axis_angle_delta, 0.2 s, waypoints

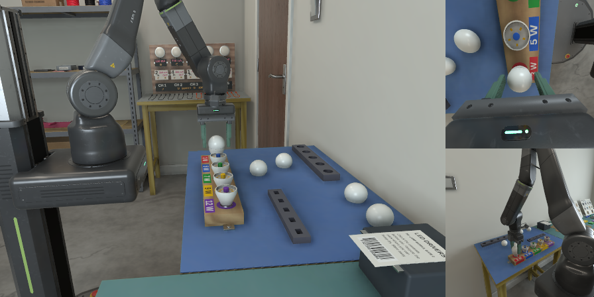R 394 65 878, 0 0 -100, -100 1 0, 63. Base. Camera 316 -899 1148, 10 95 -29, 99 -11 -2

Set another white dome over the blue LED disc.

position: 1.0 -0.1 5.0; rotation: -0.12 -0.05 -0.99 0.7
base: 0.0 0.0 0.0
